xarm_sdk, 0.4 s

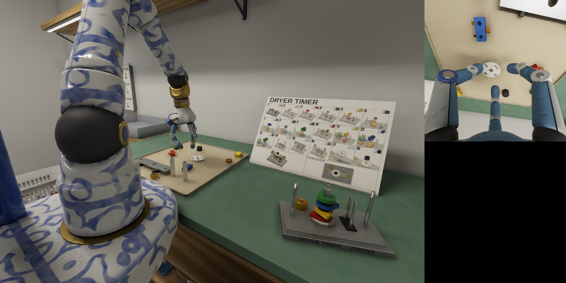R 465 143 88, 12 -5 -99, 36 93 0, 49, tips 0 -33 147, 28 16 146, -28 16 146. Base. Camera -96 -367 320, 79 55 -29, 57 -82 0
arm.set_servo_cartesian([465.3, 143.2, 88.4, 180.0, 7.3, 158.8])
arm.set_gripper_position(296)
arm.move_thumb(0.0, -33.0, 146.5)
arm.move_index(28.2, 16.1, 146.2)
arm.move_middle(-28.3, 16.2, 146.3)
base.move(0.0, 0.0, 0.0)

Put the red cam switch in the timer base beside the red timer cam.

arm.set_servo_cartesian([482.5, 223.6, 78.2, 183.3, 7.9, 186.2])
arm.set_gripper_position(299)
arm.move_thumb(0.0, -32.6, 146.6)
arm.move_index(28.6, 16.2, 146.2)
arm.move_middle(-28.6, 16.3, 146.4)
